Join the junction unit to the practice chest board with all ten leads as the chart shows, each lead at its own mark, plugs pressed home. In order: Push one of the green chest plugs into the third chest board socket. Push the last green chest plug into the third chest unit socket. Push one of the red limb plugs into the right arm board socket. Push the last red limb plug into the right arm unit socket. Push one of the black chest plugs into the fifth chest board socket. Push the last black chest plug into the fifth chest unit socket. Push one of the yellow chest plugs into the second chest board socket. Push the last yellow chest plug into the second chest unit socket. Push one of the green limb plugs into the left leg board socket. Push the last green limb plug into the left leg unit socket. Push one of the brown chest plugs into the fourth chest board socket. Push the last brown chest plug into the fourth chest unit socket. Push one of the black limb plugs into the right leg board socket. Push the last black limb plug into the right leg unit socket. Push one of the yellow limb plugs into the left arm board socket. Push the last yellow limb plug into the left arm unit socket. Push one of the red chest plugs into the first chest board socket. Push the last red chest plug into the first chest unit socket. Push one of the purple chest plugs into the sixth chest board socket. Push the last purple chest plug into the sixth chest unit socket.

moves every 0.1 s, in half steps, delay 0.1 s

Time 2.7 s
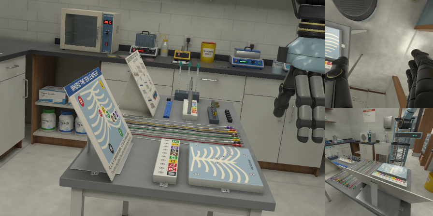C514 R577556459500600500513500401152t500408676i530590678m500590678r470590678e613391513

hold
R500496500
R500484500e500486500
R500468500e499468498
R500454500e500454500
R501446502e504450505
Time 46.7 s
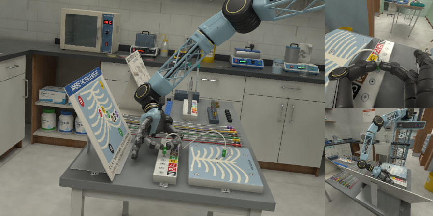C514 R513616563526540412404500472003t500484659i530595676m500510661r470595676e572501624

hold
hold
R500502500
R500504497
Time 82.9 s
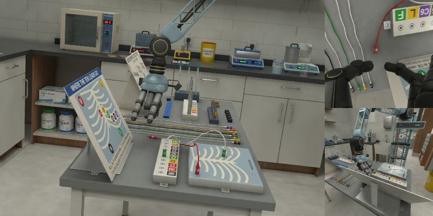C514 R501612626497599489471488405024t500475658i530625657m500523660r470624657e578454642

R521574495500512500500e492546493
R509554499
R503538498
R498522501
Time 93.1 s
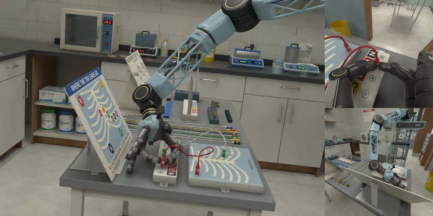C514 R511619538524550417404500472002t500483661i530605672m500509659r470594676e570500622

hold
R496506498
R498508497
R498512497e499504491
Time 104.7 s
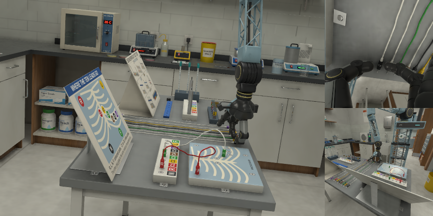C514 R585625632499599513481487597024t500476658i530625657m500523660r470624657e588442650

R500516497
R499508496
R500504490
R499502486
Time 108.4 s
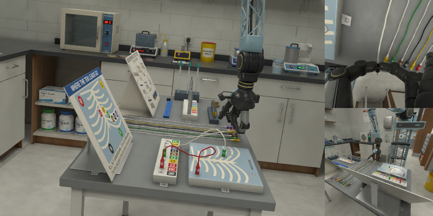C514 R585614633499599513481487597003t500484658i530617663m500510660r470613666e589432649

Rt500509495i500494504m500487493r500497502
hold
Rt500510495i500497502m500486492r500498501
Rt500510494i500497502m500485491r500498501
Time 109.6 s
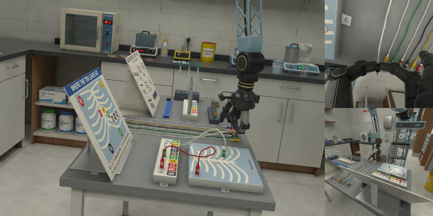C514 R585614633498599512481487597003t500484658i530605671m500510661r470605671e579431637

Rt500514491i500498502r500498501e471502460
Ri500497502m500478485r500497501e472500461
Re472502461
Rt500515490i500497501m500477484r500498501e473500463
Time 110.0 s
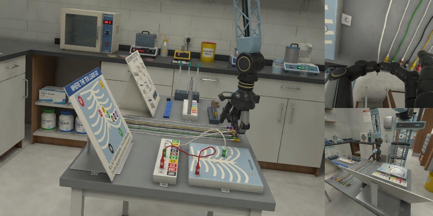C514 R585614633498599512481487597003t500484658i530602673m500510661r470602672e573431630

R502500499m500476484r500498501e476506463
Rt500516489i500498501m500475483r500498502e476502463
Re475508459
Ri500498501m500474482r500497502e476506460
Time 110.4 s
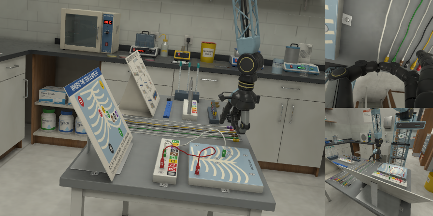C514 R585614633498599513481487597003t500484658i530600674m500510661r470600674e568431623

Re476508460
R500500500t500518488i500497501m500473480e477506462
Ri500497502r500497501e475512456
Re477508458
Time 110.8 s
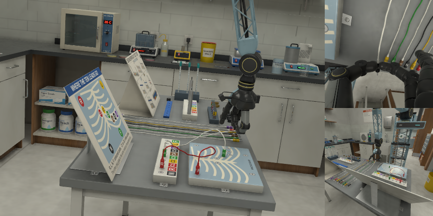C514 R585614633498599513481487597003t500484659i530597675m500510661r470597675e564432616

Re477510455
R502500499e477510455
Re475516449
Re475518446
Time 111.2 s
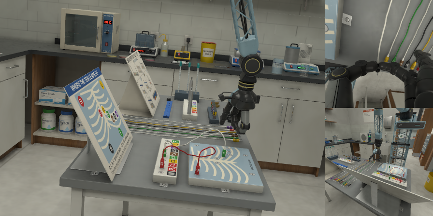C514 R585614633498599512481487597003t500484659i530596676m500510661r470595676e559434607

R502494499500494500500e483508460
R502484499498486504500e493498478
R504468502497472510500e501484492
R507458500495458516500e501484492
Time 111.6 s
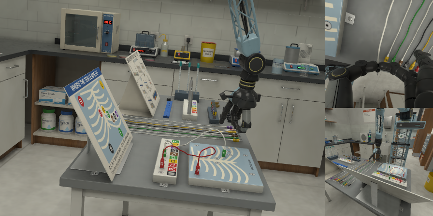C514 R585612633496599511475488596003t500484659i530595676m500510661r470595676e556436600

R510438500491442521500e512470513
R512426499484430526500e529458546
R508422501478428528500e545446579
R507428500473432527500e549456583
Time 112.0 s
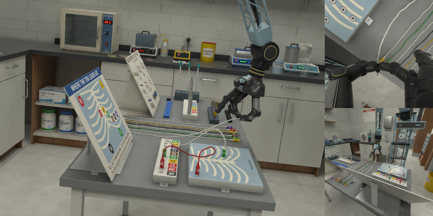C514 R586600632478598499440488579002t500485658i530595676m500510661r470595676e558430602

R503432498469436525500e534480560
R501446487458444528500e530508565
R497458475448454531500e539528588
R486486453445484530500
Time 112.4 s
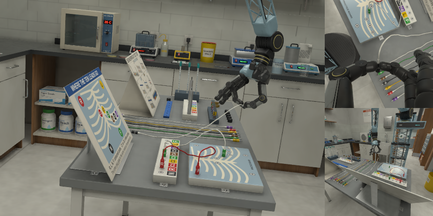C514 R586587629468588465414489550002t500485658i530595676m500510661r470595676e565425613

R467520420449520525500
R449544386452544523500
R442546374455550523500
R445542381459548525500
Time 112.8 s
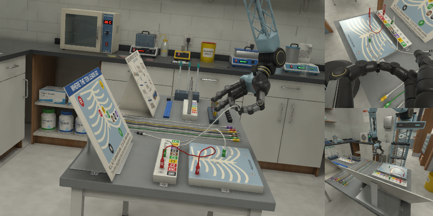C514 R579591611448566445423493564002t500485658i530595676m500510661r470595676e572436630

R451542392466544525500
R460544411475536520500e537618555
R468546432485526516500
R479540458491516511500
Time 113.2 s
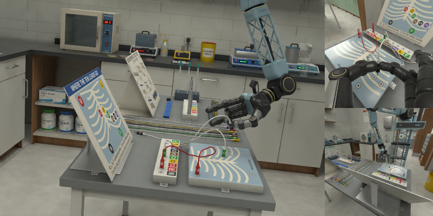C514 R569599591426546450444499583002t500485658i530595676m500510661r470595676e577458642

R488530474495508506500
R493518488
hold
hold
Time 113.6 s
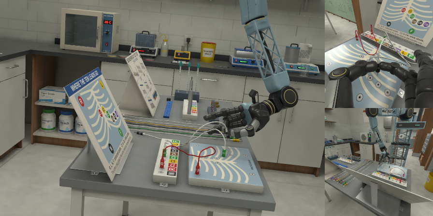C514 R567604586422541453448499585002t500485658i530595676m500510661r470595676e580470644

hold
R500504500
R502516506500502500500
R505532511
R508542511
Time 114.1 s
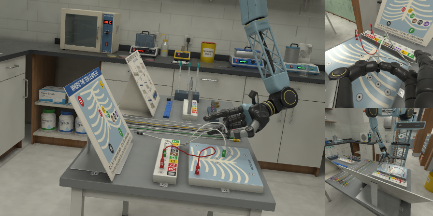C514 R567605587422541453448499586002t500485658i530595676m500510661r470595676e580471644

R509542509
R505532504502500499500
R501520502
R499514498
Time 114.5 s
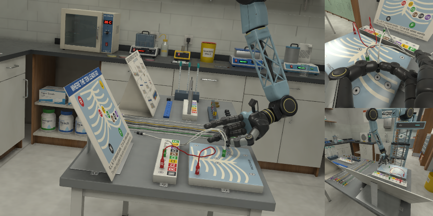C514 R568613589421541453449499586002t500485658i530595676m500510661r470595676e582479645

R502512499
R503508500
R504508502
R505506504
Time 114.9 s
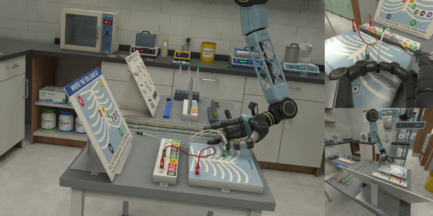C514 R568615589422541454449499586002t500485658i530595676m500510661r470595676e582481645

R509506506
R513506508
R514506509
R514506509
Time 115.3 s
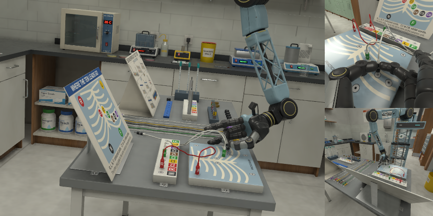C514 R569615589422541454449499586002t500485658i530595676m500510661r470595676e583481645

R515506511
R515504511
R515504511
R513504508
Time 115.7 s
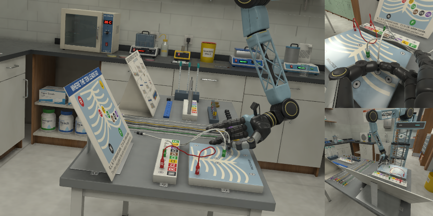C514 R571616590421541453449499586002t500485659i530595676m500511662r470595676e584482646

hold
hold
hold
R500504500
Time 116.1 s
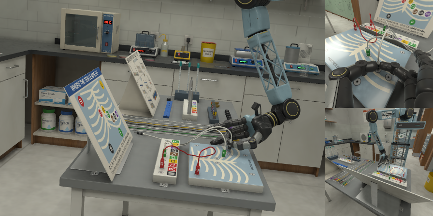C514 R572616590421541453449499586003t500485659i530595676m500511662r470595676e584482647

R496504495
R498506497
R499508498
R501510502
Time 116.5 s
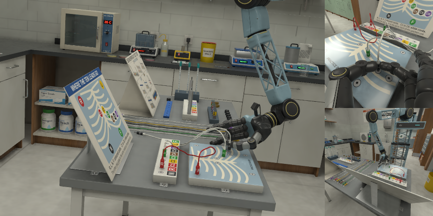C514 R571616590421541454449499586002t500485658i530595676m500511662r470595676e584482646

R502510503
R504512505
R505516506
hold
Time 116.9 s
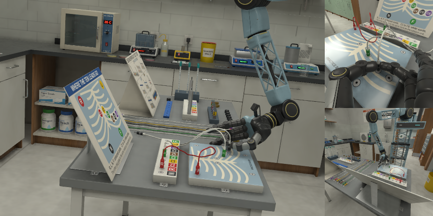C514 R571617590421541453449499586002t500485658i530595676m500511662r470595676e584483646

hold
hold
Rt500513492i500499500m500478485
Rt500504498i500499500m500492496
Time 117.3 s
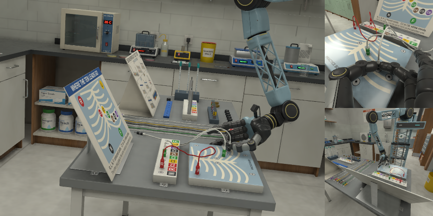C514 R571618590421541453449499586003t500485658i530595676m500511662r470595676e584484646

Rt500499500i500501500m500499500
Ri500501500m500501500
hold
Rt500499500m500501500
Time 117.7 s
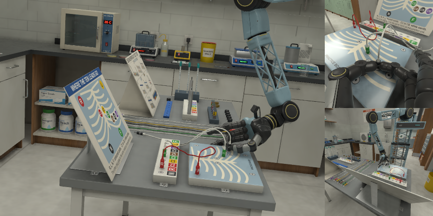C514 R572619591422541454449499586005t500484659i530596676m500512662r470595676e584484646

Rt500497500m500503500
Rt500493500i500509495m500509499r500510495
Rt500493499i500516491m500508498r500517491
Rt500497499i500520487m500504499r500517490
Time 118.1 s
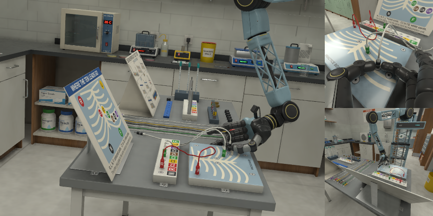C514 R572619591422542454449499586014t500480659i530600674m500517661r470600674e584484646

Rt500501499i500516489r500516489
Rt500502500i500513490m500499500r500514490
Ri500509493r500510492
Ri500506495r500506495
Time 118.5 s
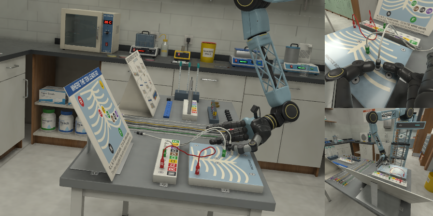C514 R572619591422542454449499586017t500479658i530620661m500519660r470620661e584484646

hold
hold
R500498500502500499500r500501499
R499488498506500488500
R496476498512500476500
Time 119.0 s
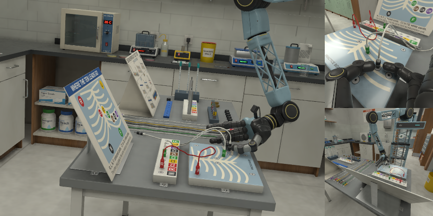C514 R572618591422542454449499586016t500479658i530624657m500519660r470624657e584484646

R494468495516500468500
R494470495518500467500
R496480495511500477500
hold
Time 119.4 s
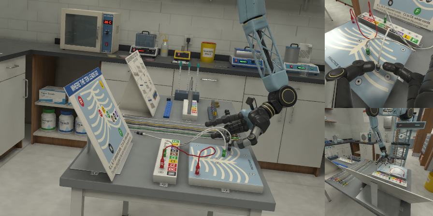C514 R571614590431560459449500586016t500479658i530624657m500519660r470625657e575467639

R502500499500500497500
hold
R500500500
Rt500503500m500496500
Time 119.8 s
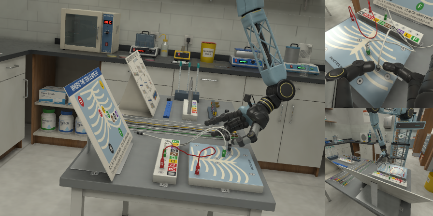C514 R571613590434564460449501586016t500479658i530624657m500519660r470625657e573463637

Rt500505500m500495500
Rm500495500
Rt500504500m500495500
Rt500504500m500495500
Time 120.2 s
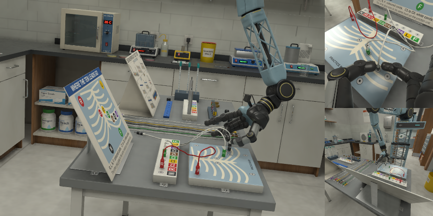C514 R571613590434564460449501586008t500483658i530624657m500514660r470625657e574463637

Rt500504500m500495500
Rt500504500m500495500
Rt500504500m500499500
Rt500503498i500498502m500494497r500498502
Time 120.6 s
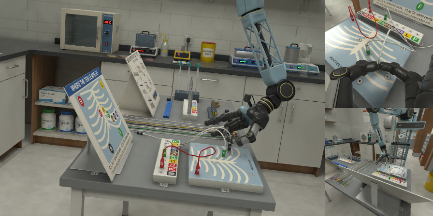C514 R571613590434564460449501586000t500486659i530624657m500510661r470625657e574463637

Rt500503497i500496504m500493496r500496504
R500504500t500503497i500495504r500495505
R500508500t500504497i500497502m500492496
R500512500i500498501r500498501
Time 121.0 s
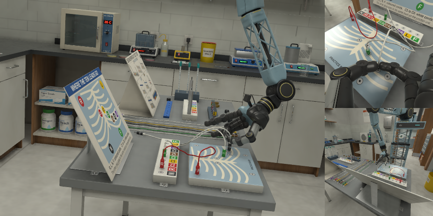C514 R571613590434564460449501586000t500486658i530621660m500510661r470622660e574463637

R498516501t500505497i500496503m500491495r500499501
R497518500t500506497i500495504m500490495r500498501
R497516500i500495504m500489494r500496503
R498512501
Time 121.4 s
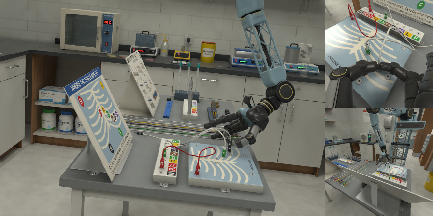C514 R571615590434563460449501586000t500486657i530617663m500510661r470619662e574465637

Rt500507497i500497502m500487493r500495503
R501512502
R502514503t500508496i500497502m500486492r500496503
hold
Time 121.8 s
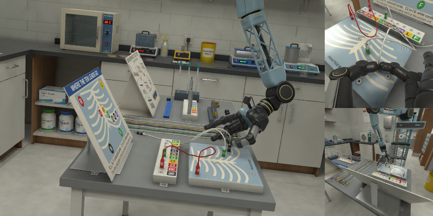C514 R571615590434563460449501586000t500486657i530612666m500510660r470612666e574465637

R502514503t500509496i500497502m500484491r500497502
hold
Rt500510495i500497502m500483490r500497502
R502514503
R502512503i500498501r500498501
R502508503t500505497i500503498m500489493r500503498
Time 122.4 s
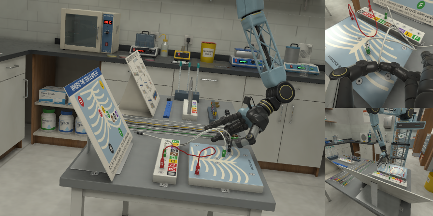C514 R571615590434563460449501586000t500486657i530608669m500510660r470608670e574465637

R502502503t500496500i500511492m500502498r500511492
R502494503t500490501i500514490m500511500r500516488
R504482502t500489501i500512491m500514500
R507462502t500491501i500508494r500508494
R512446506t500496500m500505500
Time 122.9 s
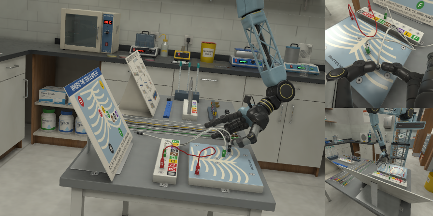C514 R571613591434564460449501586015t500479658i530621660m500518660r470622659e574463638

R516428518503494498500m500501500
R516418528507488492500e495390479
R494432529514472485500e472372438
R468456521520458476500
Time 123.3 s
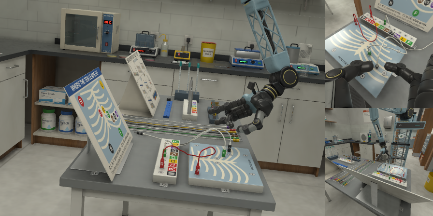C514 R574600594436566460446500584024t500475658i530624658m500523660r470625657e574448637

R450472519526450471500
R442476522533446474500
R439480525535440477500
R432486525539432479500
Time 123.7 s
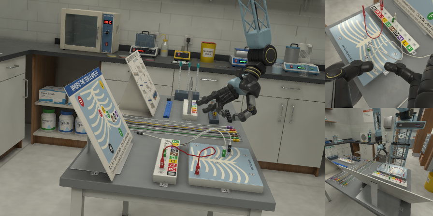C514 R567593599462581456423499564024t500475658i530623658m500523660r470625657e566425616

R416492531541422485500e459468352
R402498539541410495500e458494355
R393502546538402502500e464518376
R389506551535400507500e470530401
